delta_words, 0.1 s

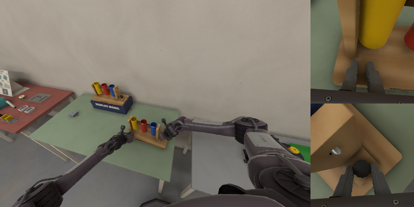R 62 735 427, -20 92 34, 86 0 51, 29. L -194 759 467, 26 63 73, 94 0 -33, 14. Base. Camera 797, 0 68 74, 100 0 0

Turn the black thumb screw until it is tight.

R left 2 near 2 cw 10 open 15 L left 1 down 6 near 2 tipnear 1 B500500500
